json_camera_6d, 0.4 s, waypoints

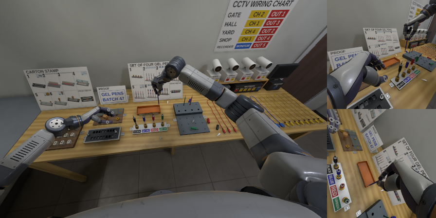R -34 -96 658, 0 66 75, -72 -52 46, 0, tips 15 40 125, 16 56 126, 6 44 70, -10 40 62, -21 40 56. L -297 51 620, 72 36 59, -14 91 -39, 24, tips 15 -27 124, 21 -66 126, 4 -66 126, -12 -67 122, -27 -69 109. Base. Head -7 49. Camera 654, 0 -66 -75
{"right": {"position": [-0.034, -0.096, 0.658], "rotation": [-0.692, 0.542, -0.477, -0.722, -0.517, 0.460], "gripper": 0.000, "thumb": [0.015, 0.040, 0.125], "index": [0.016, 0.056, 0.126], "middle": [0.006, 0.044, 0.070], "ring": [-0.010, 0.040, 0.062], "little": [-0.021, 0.040, 0.056]}, "left": {"position": [-0.297, 0.051, 0.620], "rotation": [0.677, -0.206, -0.707, -0.136, 0.909, -0.395], "gripper": 0.024, "thumb": [0.015, -0.027, 0.124], "index": [0.021, -0.066, 0.126], "middle": [0.004, -0.066, 0.126], "ring": [-0.012, -0.067, 0.122], "little": [-0.027, -0.069, 0.109]}, "base": [0.000, 0.000, 0.000], "head": [-0.120, 0.849]}

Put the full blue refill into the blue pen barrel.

{"right": {"position": [-0.118, -0.033, 0.578], "rotation": [-0.683, 0.549, -0.482, -0.730, -0.510, 0.454], "gripper": 0.000, "thumb": [0.016, 0.044, 0.123], "index": [0.017, 0.052, 0.124], "middle": [0.006, 0.044, 0.070], "ring": [-0.010, 0.040, 0.062], "little": [-0.021, 0.040, 0.057]}, "left": {"position": [-0.297, 0.051, 0.620], "rotation": [0.677, -0.206, -0.707, -0.135, 0.909, -0.395], "gripper": 0.024, "thumb": [0.015, -0.027, 0.124], "index": [0.021, -0.066, 0.126], "middle": [0.004, -0.066, 0.125], "ring": [-0.012, -0.067, 0.122], "little": [-0.027, -0.069, 0.109]}, "base": [0.000, 0.000, 0.000], "head": [-0.119, 0.849]}
